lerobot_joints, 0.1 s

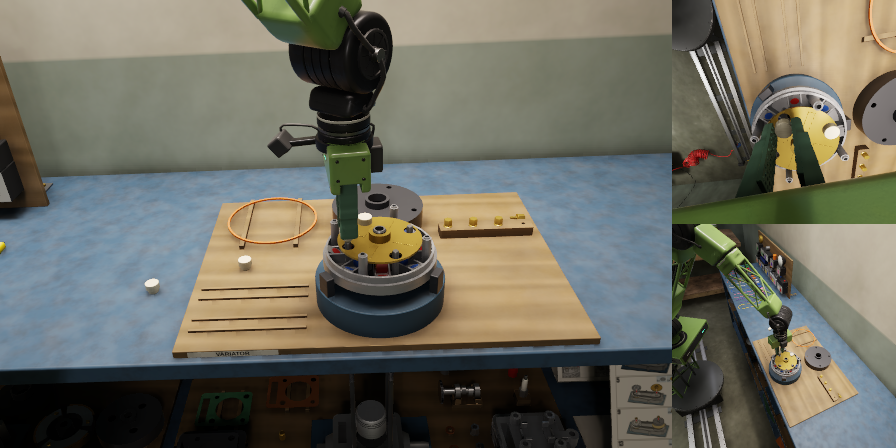R joints 7 29 109 0 42 -135, 771 -89 131, 0 0 -100, 78 62 0, 20. Torso joints 577. Base. Camera 218 -441 538, 71 48 -51, 54 -84 -4
{"j1.pos": 7.1, "j2.pos": 29.2, "j3.pos": 109.2, "j4.pos": -0.3, "j5.pos": 41.6, "j6.pos": -135.5, "grip.pos": 19, "t1.pos": 576.6, "forward.pos": 0.0, "left.pos": 0.0, "turn_left.pos": 0.0}

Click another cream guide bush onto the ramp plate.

{"j1.pos": 7.1, "j2.pos": 29.5, "j3.pos": 109.5, "j4.pos": -0.3, "j5.pos": 41.1, "j6.pos": -135.5, "grip.pos": 0, "t1.pos": 576.6, "forward.pos": 0.0, "left.pos": 0.0, "turn_left.pos": 0.0}
